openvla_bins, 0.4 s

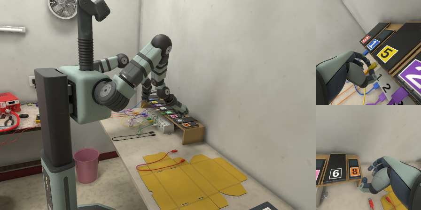R 132 56 1209, 4 66 75, 97 15 -19, 14, tips 14 21 91, 14 59 92, 6 36 62, -8 33 55. L -82 -9 1621, 12 89 44, 37 37 -85, 2, tips 17 -28 90, 19 -48 92, 5 -38 53, -9 -36 47. Base. Camera 647, 8 -94 -33

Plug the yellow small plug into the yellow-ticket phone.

128 128 128 128 128 128 44 128 128 128 128 128 128 128 128 128 128 128 128 127 130 128 128 128 128 0 128 128 128 128 128 128 128 128 128 128 128 128 128 128 128
